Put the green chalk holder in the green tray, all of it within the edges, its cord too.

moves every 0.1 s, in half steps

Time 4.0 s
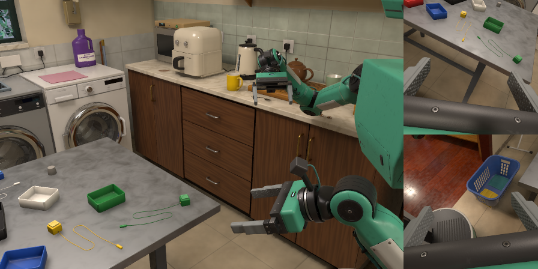C524 R561597541493551414401505510110e626627627 L521609401419539543545494589110e627647343

R503498500 L503498500
B504499504
B516496515
B531493529
B545491540
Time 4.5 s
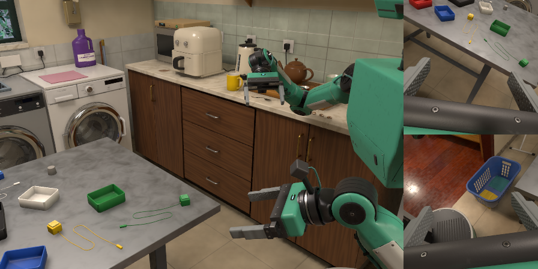C524 R550597538498551414400504505110e613627627 L517608396416539538539494592110e626646344

B553490547
B557489551
B554490550
B546491543
L508496499 B535493533
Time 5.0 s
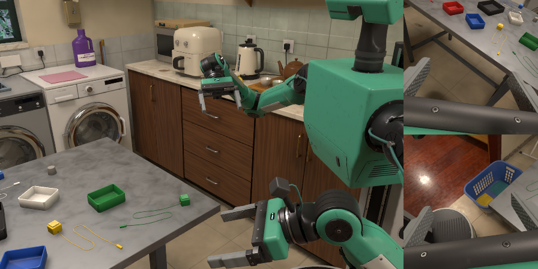C524 R513597524513551415401505488110e561627623 L505609379411540524523494597110e623647346

B520495519
hold
hold
hold
hold
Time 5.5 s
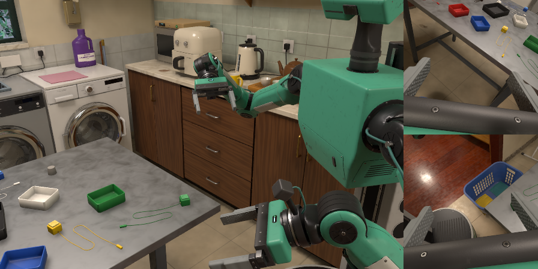C524 R510597522515551415401505486110e551627621 L505609376411539522521494598110e623647346

hold
hold
hold
hold
hold
hold
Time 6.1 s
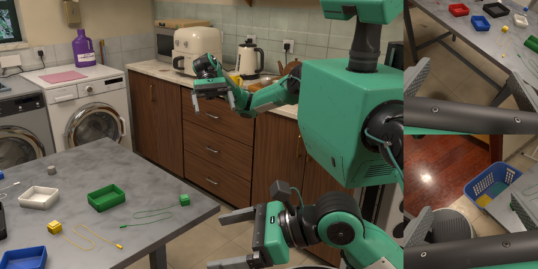C524 R510597522515551415401505486110e551627621 L505609376411539522521494598110e622647346

R498508493504504498500
R494520485509510495496
R485536472518518491500
R474550463524528486492
R463556454530536486500
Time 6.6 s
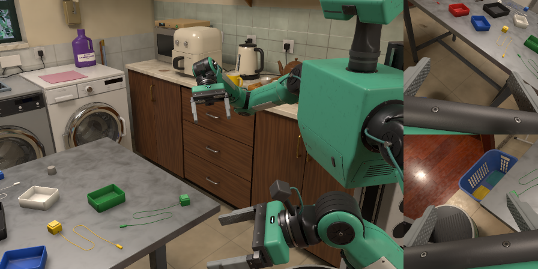C524 R506604516508560420401512499098e548624621 L505609376411540522521494598110e622647346

R454558452531542484489
R451556449533548486500
R453554450531550487487
R460550451530552489500e427514432
R467550455528552492488e435520425
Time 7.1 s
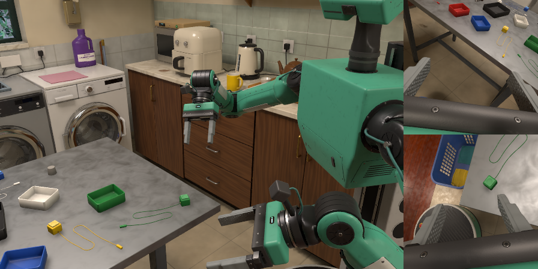C524 R494619503488580441412519544074e530623609 L505609376411540522521494598110e622647346

R480552458526554493500
R492554465524554496492
R500560472521556499500
R505566475520554501496
R505564481517550501500e474514450
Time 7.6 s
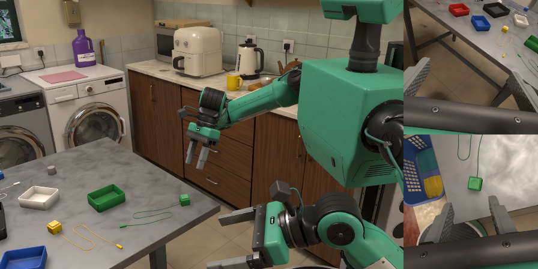C524 R491633495471590467441510580049e519630591 L505609376411540522521494598110e622646346

R503558487515544504500e471492466
R501542493511532506500e477484478
R501526496505520504500e486490486
R501512498502510501500e494496492
hold
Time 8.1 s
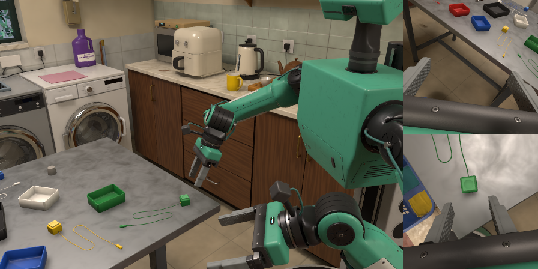C524 R491646491461591487469500595050e515628585 L505609376411539522521494598110e622647346

hold
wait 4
R502498504
hold
R502498501
hold
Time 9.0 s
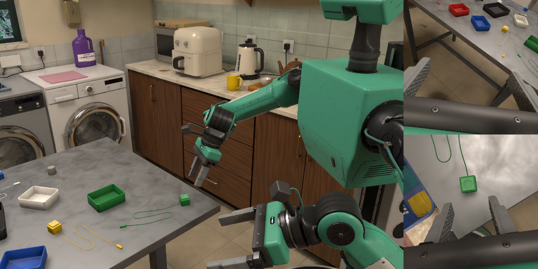C524 R491646492461591487469500595050e515628585 L505609376411539522521494598110e622647346

hold
R499504502e497490500
R494510498e493486505
R488520495e493484505
R482532493500502500500e497494500
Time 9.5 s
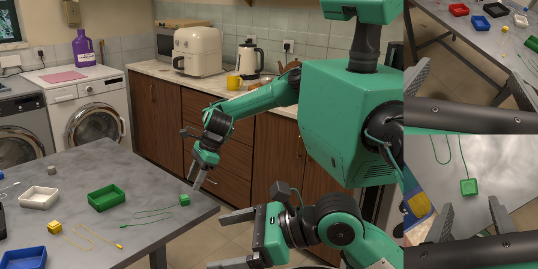C524 R489649491461591487469500595050e514626586 L505609376411539522521494598110e622647346

R476542491
R476550491500502500500
R478548492
R481540495
R490528497
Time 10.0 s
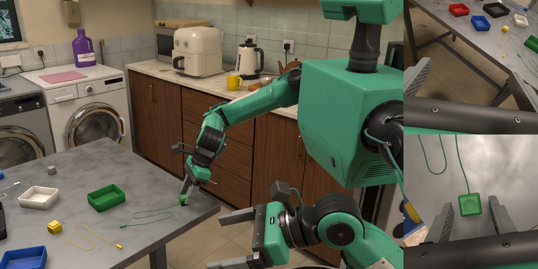C524 R483660488461591488470500595050e515629585 L505609376411539522521494598110e622647346

R494514498
R497506500
hold
hold
R502498501500500500460
R502498501500500500460
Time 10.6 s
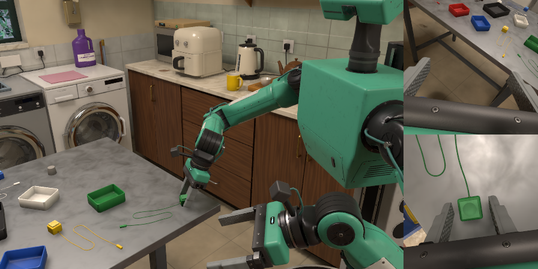C524 R482662488461591488470500595050e515630585 L505609376411539522521494598110e622647346

R502498501500500500460
R502498501500500500471
hold
hold
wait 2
R502486501
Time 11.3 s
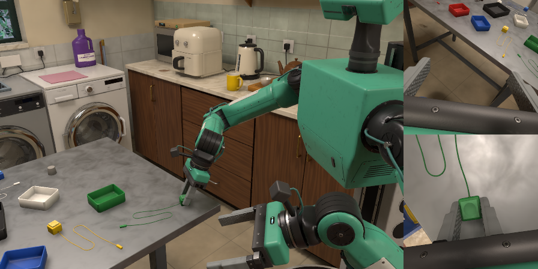C524 R482662488461591488470500595027e515630585 L505609376411539522521494598110e622647346

R498468499
R489444494500502500500
R479424488
R467410478500504500500
R456406469500506500500
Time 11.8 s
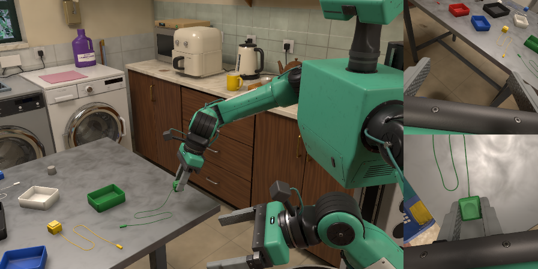C524 R477645484461591489472500596027e509624579 L505609376411539522521494598110e622647346

R447404464499508502500e448436447
R445406463499508502500e447414454
R443408463500510503500e450402456
R443408463500512503500e458412450
R444408461499512502500e465412448
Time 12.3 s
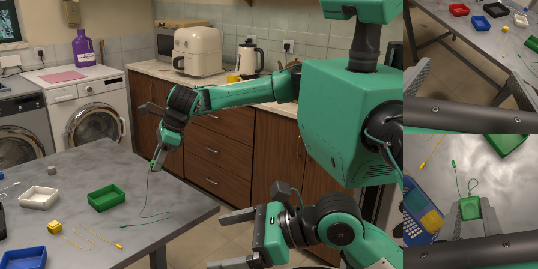C524 R462620474459591493481500598027e496603566 L505609376411539522521494598110e622647346

R445406463497512503500e472414449
R448404465499512504500e478406451
R452402468501514506500e484402453
R453398469499514507500
R459396471498512509500e495414449
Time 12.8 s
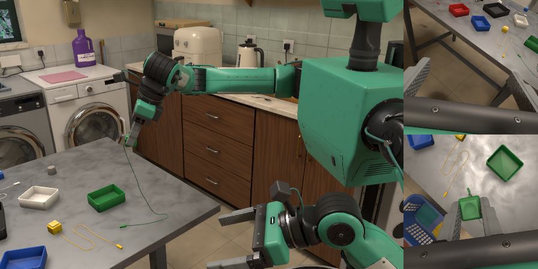C524 R448595464455589497493500600027e491579552 L505609376411539522521494598110e623646347

R465394476498512509500e501410454
R471388481498512509500e505414453
R479392485499510507500e512414461
R485396490501508508500e517412464
R491402495501508508500e519426471
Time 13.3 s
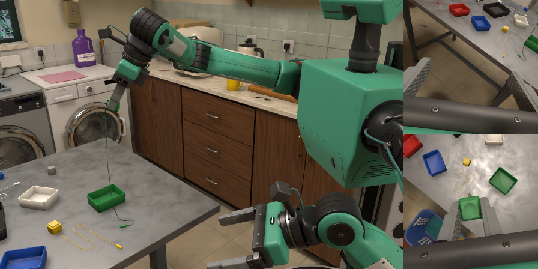C524 R441567459449586502503500600027e493555542 L505609376411539522521494598110e622647346

R494412498501506506500
R496422499499504504500
R499430502499502504500
R502438501499502504500e517458486
R503448503e519454487
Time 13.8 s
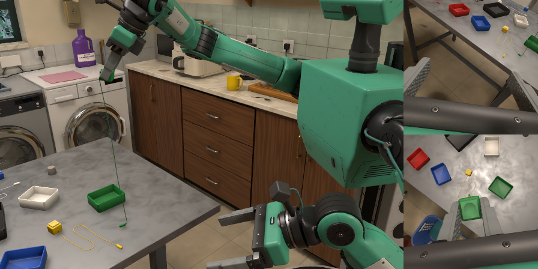C524 R440549458446584503506500600027e498542536 L505609376411539522521494598110e622647346

R502458504500500503500e516464490
R502468504
R500478503
R502484501
hold
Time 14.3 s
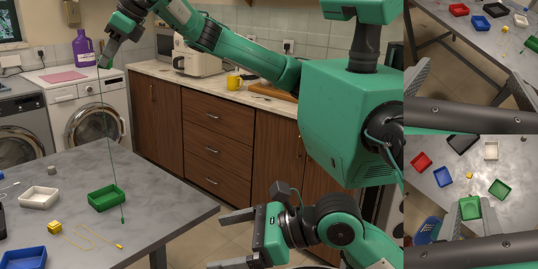C524 R440542458446584503506500600027e501536535 L505609376411539522521494598110e622647346

hold
hold
hold
hold
hold
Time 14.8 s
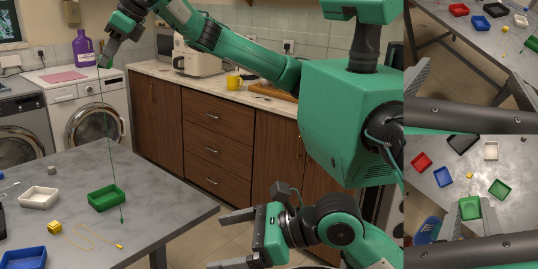C524 R440542458446584503506500600027e501536535 L505609376411539522521494598110e622647346

hold
hold
hold
hold
hold
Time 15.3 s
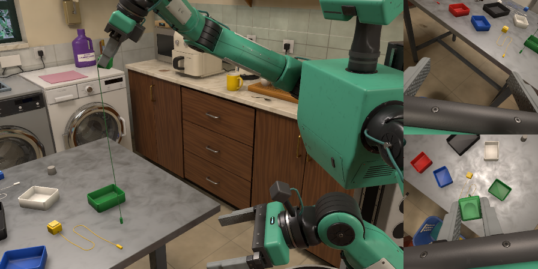C524 R440542458446584503506500600027e501536535 L505609376411539522521494598110e622647346

hold
hold
hold
hold
hold
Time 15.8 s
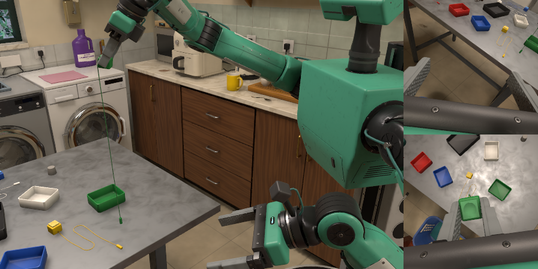C524 R440542458446584503506500600027e501536535 L505609376411539522521494598110e622647346

hold
hold
hold
hold
hold
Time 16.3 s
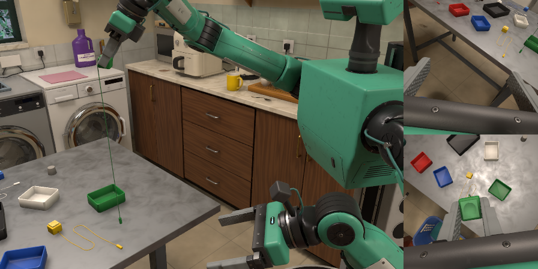C524 R440542458446584503506500600027e501536535 L505609376411539522521494598110e622647346

hold
hold
hold
hold
hold
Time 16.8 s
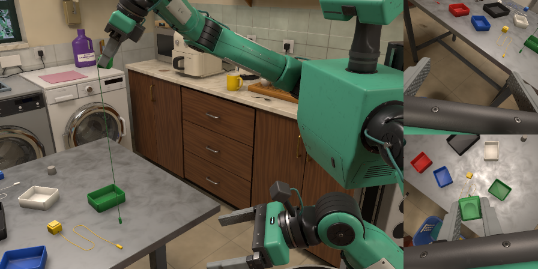C524 R440542458446584503506500600027e501536535 L505609376411539522521494598110e622647346

hold
hold
hold
hold
R495482509500502500500
